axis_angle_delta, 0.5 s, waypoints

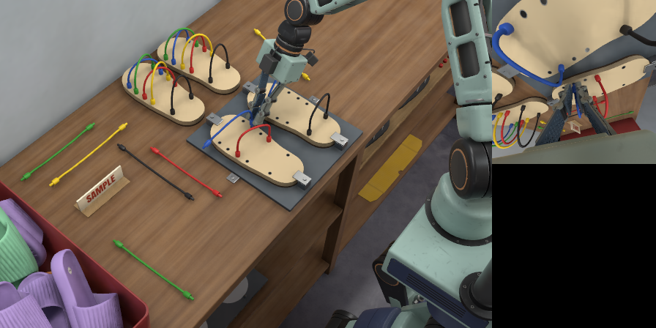R 554 -19 65, 9 45 -89, -98 20 0, 10. Base. Camera -46 761 1191, 38 -46 -80, -77 -63 0

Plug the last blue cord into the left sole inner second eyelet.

position: -0.1 0.0 -1.2; gripper: 0.0
base: 0.0 0.0 0.0
